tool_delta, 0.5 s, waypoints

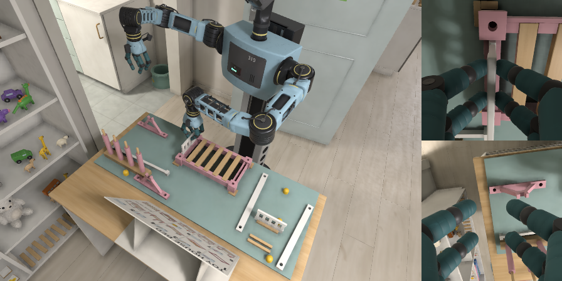R -289 643 1013, 0 100 -1, 80 0 -60, 27, tips 19 -22 131, 19 21 131, -19 21 131, -19 -22 131. L -42 854 808, -2 100 1, 86 3 -50, 2, tips 19 9 130, 19 -9 131, -19 -10 131, -19 9 131. Base. Camera 961, 4 74 67, 100 -5 0

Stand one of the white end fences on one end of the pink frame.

R500500500500500500499t500501500i500500500m500499500r500501500 L500500500500500500518t500509501i500491500m500492500r500510500 B500500500
